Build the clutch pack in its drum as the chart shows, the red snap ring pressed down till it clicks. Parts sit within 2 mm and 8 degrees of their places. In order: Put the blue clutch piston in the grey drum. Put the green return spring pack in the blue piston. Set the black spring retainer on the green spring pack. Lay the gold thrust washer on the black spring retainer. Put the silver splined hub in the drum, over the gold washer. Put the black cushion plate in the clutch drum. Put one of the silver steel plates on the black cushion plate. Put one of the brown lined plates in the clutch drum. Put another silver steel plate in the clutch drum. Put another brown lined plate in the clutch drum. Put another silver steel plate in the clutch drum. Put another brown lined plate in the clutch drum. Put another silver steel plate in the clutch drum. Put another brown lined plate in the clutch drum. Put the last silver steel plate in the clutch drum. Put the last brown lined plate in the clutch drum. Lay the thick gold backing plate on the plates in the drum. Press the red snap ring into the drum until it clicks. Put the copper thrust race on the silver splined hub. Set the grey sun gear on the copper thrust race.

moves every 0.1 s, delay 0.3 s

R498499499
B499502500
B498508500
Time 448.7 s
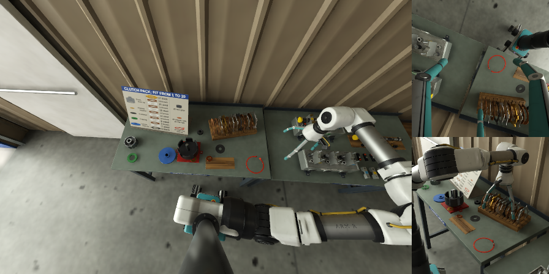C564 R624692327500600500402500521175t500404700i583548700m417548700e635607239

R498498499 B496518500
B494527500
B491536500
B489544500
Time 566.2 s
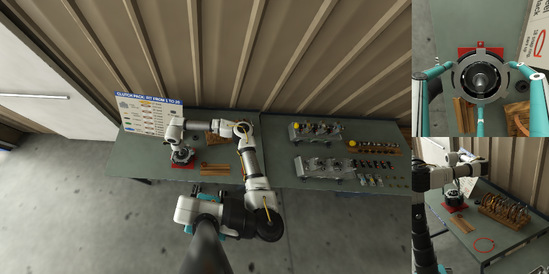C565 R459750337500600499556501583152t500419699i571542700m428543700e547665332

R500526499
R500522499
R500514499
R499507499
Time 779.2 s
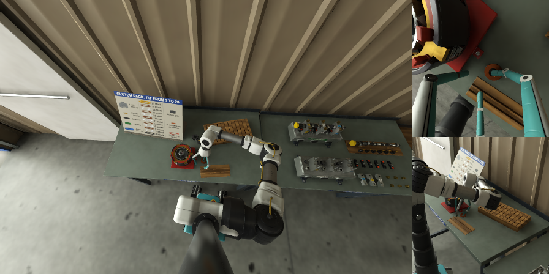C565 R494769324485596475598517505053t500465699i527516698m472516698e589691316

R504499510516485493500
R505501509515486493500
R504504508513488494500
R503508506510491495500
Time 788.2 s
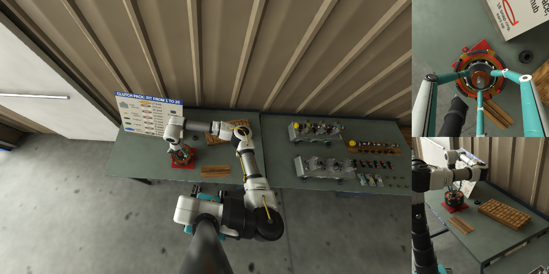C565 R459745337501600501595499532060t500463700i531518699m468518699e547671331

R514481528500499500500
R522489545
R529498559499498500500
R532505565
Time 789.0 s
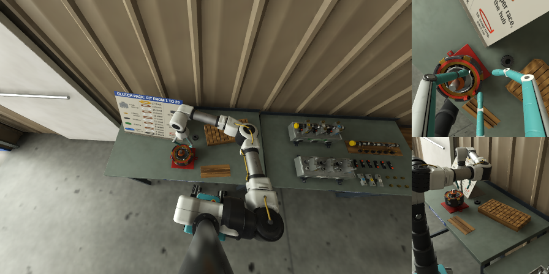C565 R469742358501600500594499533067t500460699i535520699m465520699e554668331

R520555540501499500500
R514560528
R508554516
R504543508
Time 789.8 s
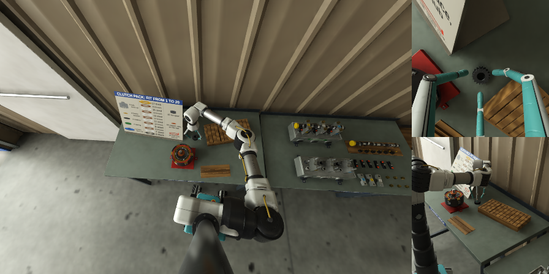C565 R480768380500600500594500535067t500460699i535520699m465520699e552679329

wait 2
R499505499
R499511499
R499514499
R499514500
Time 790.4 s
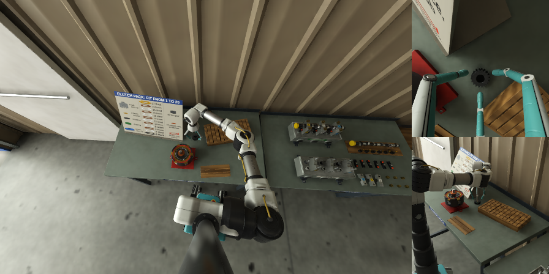C565 R480770380500600500594500535067t500460699i535520699m465520699e551680329

hold
R499505499
hold
Rt500503500i498499500m502499500
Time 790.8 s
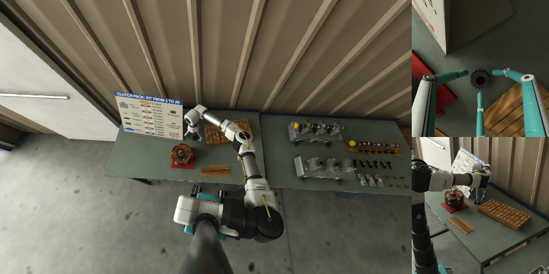C565 R480773380500600500594500535067t500460699i535520699m465520699e550681328

Rt500508500i493496500m507496500
Rt500512500i490494500m510494500
Rt500512500i490494500m510494500
Rt500512500i490494500m510494500
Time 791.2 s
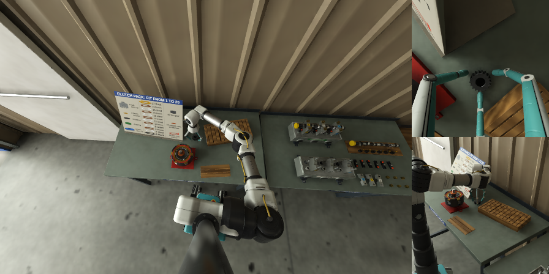C565 R480775380500600500594500535067t500460699i535520699m466520699e550682328

Rt500505499i494497499m506496499
Rt500515495i481489493m519489493
Rt500525491i469481487m532481487
R500498499t500528490i465480485m536479485
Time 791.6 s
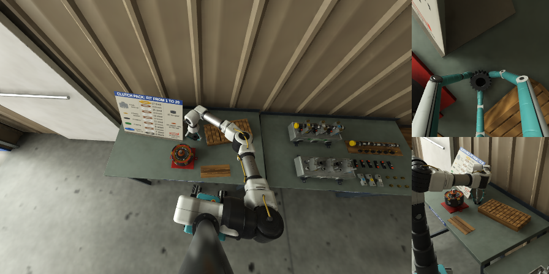C565 R480775380500600500594500535047t500471701i526515700m473516701e550682328

R499489499i466480486
R498477497
R495460492500499500500t500526492
R491447484
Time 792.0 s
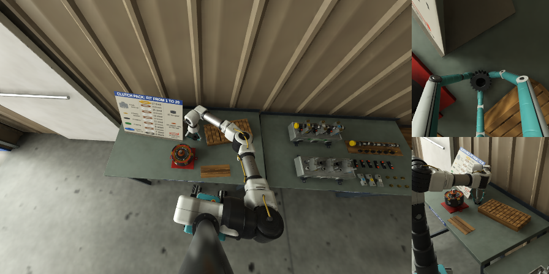C565 R480775380500600500594500535044t500473698i525515699m475515699e550682328

R486439472500498500500e511477507
R481439461500498500500
R477441453500497500500
R474443449500497500500t500525492i465479486m536481486
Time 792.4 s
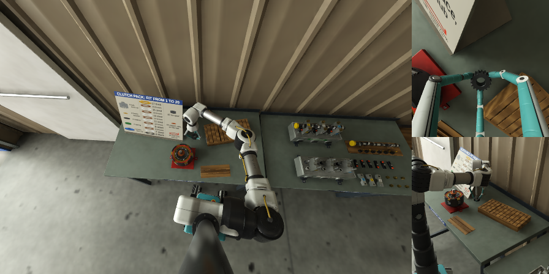C565 R479764377500600500593500536044t500474698i525515699m474514699e552678329

R473445447500497499500
R473446446499497499500
R473447445499496499500m537482485
R473450445499496500500
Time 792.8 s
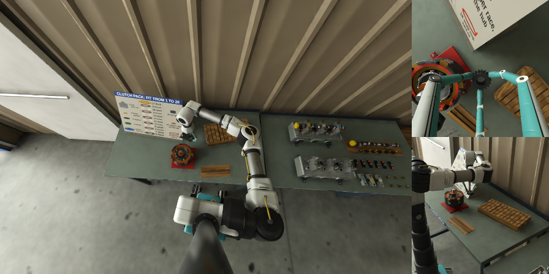C565 R471744362500600501592500539044t500473698i525515699m474514699e555669331

R474466446
R476486451500497500500
R481506463
R488517478
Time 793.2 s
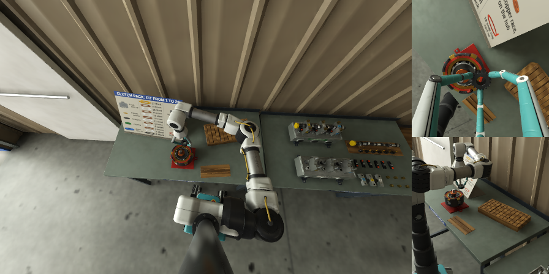C565 R463729346500600500591500542044t500474698i525515699m474515699e551662332

R494516489
Ri465481485
R499504498499500500500
hold
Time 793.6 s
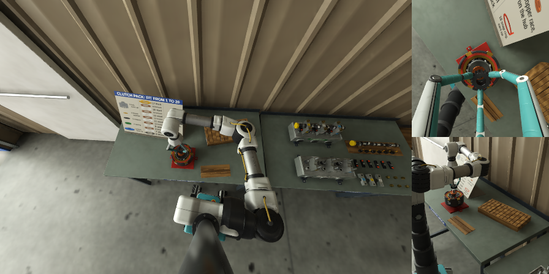C565 R459731338500600501590500544044t500474698i525515699m474515699e548663332

hold
R500499499
hold
hold
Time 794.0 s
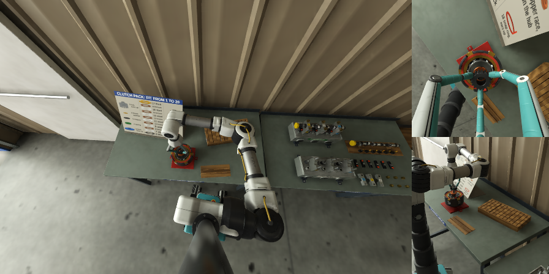C565 R459733337500600500590500544044t500474698i525515699m474515699e547664332

R500498499
R500498499t500524493i464480485m537482485
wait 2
R500498499501501499500
R499499498501503499500
R499499498501504498500
R498499498501504498500
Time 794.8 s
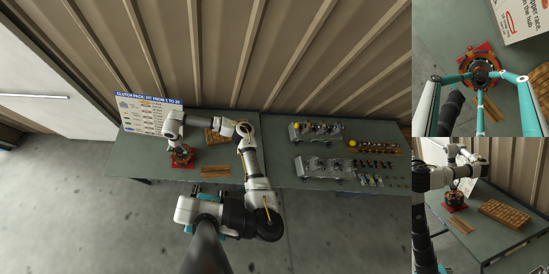C565 R459733337500600500590500544044t500474698i525515699m475515699e548664332

R498499498501505498500
R498500498
R499504498501503499500
R499508499t500523493i464481485m538483485
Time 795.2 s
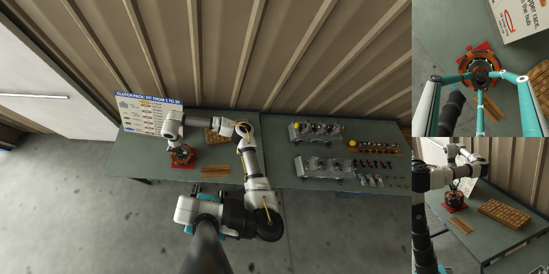C565 R459733337502600500592498540044t500474698i525515699m475515699e546664332

R499513499500501500500
R499516499
R499518499
R500517499
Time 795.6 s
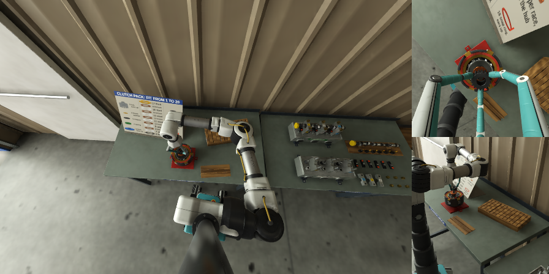C565 R459735337503600501593497537044t500474698i526515699m475516699e546665332

Ri463482485m537482485
R500506499
hold
hold
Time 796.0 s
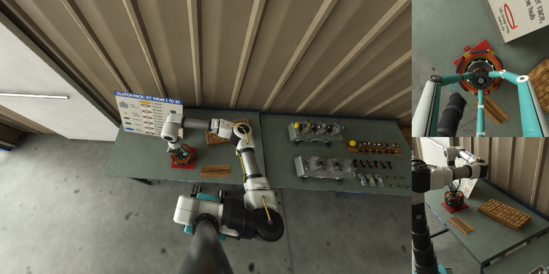C565 R459740337503600501593497537044t500474698i526515699m475516699e546667331

hold
R499499499500501500500
R499500499500502500500t500517496i471487490m529486490
Rt500506499i490495498m510495498
Rt500499500i501500500m499500500
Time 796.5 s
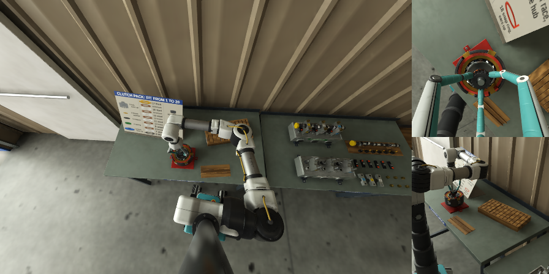C565 R459742337502600501593497537044t500474698i526515699m475516699e546668331

Rt500499500i501500500m499501500
Rt500498500i501501500m499501500
Rt500498500i501501500m499501500
R499499499t500494500i504502500m496502500
Rt500493501i504502500m496502500
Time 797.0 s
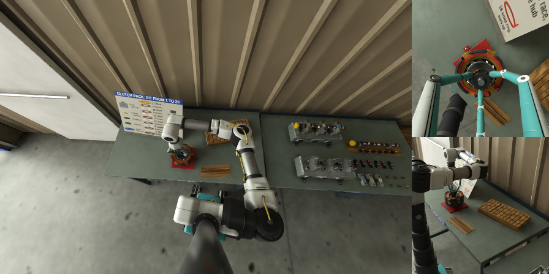C565 R459742337502600501593498535049t500472699i528516700m473517700e546668331

Rm497501500
hold
R499498499t500499500
R500490499
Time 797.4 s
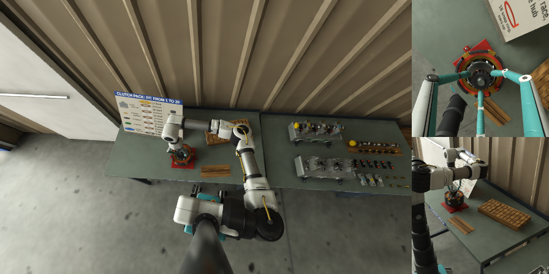C565 R459742337502600501594498535060t500464700i532519700m469519700e546668331

R500479499500498500500
R502463498
R505451497e505478503
R518448492e517479503
R533453486
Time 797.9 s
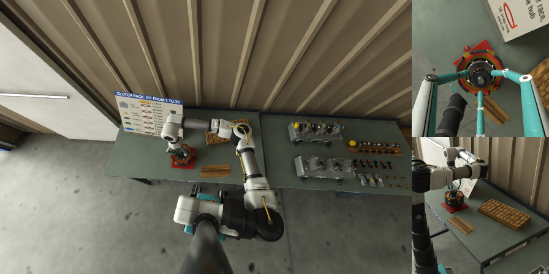C565 R459737337502600501593498536061t500464699i532519700m469519700e546666331

R548463480
R558472477e556482499
R562479475e561477496
R564482474500500499500e563476493
